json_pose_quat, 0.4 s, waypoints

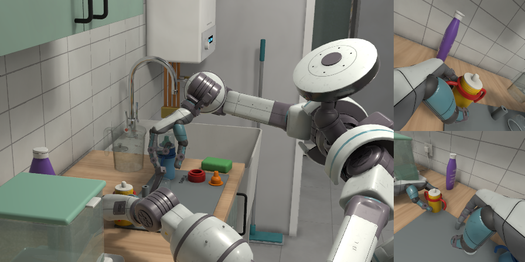R 643 -13 130, -1 36 -93, 100 3 0, 23, tips 21 28 154, 23 88 155, 9 54 92. L 762 138 48, -9 -85 -52, -100 10 1, 52, tips 22 -21 153, 30 -93 154, 6 -94 154. Base. Camera 658 1563 712, -6 -95 -29, -100 6 2
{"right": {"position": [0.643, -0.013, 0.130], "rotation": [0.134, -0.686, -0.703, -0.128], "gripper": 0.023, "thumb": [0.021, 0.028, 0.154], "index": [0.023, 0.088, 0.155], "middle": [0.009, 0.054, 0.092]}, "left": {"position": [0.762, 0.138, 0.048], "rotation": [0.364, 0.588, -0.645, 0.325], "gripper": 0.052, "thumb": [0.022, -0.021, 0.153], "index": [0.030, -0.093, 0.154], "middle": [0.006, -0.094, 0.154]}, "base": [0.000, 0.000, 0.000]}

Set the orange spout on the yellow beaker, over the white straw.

{"right": {"position": [0.549, -0.124, 0.103], "rotation": [0.154, -0.556, -0.811, -0.101], "gripper": 0.027, "thumb": [0.022, 0.025, 0.154], "index": [0.022, 0.091, 0.155]}, "left": {"position": [0.762, 0.138, 0.046], "rotation": [0.364, 0.588, -0.645, 0.324], "gripper": 0.037, "thumb": [0.020, -0.030, 0.152], "index": [0.030, -0.088, 0.154], "middle": [0.006, -0.089, 0.154]}}
